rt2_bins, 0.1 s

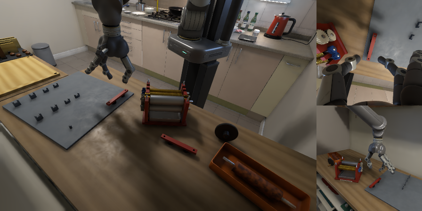R 564 118 147, 0 -5 -100, 62 -78 4, 50, tips 0 -38 176, 30 121 161, 0 35 178, -30 125 157. Base. Camera 745 682 480, -45 -62 -65, -84 54 7

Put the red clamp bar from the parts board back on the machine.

0 128 125 113 130 126 120 172 128 128 128 128 128 128 128 128 128 128 128 128 128 128 128
